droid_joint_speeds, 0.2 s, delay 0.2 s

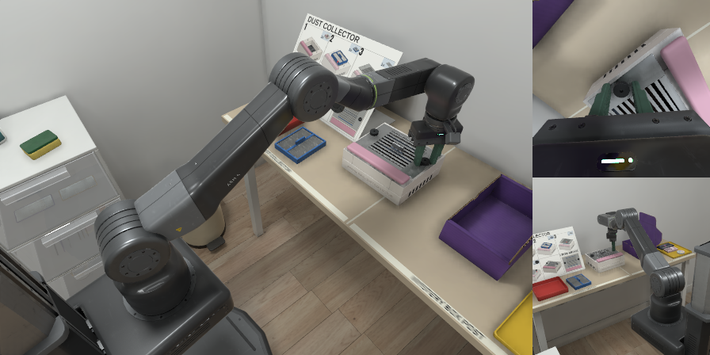R joints 13 71 27 0 83 115, 769 -231 95, 0 0 -100, -78 62 0, 33. Torso joints 425. Camera 25 -478 765, 43 55 -72, 73 -68 -7

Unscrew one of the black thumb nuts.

[0.01, 0.00, -0.01, 0.01, 0.02, 0.16, 0.91, 0.000]
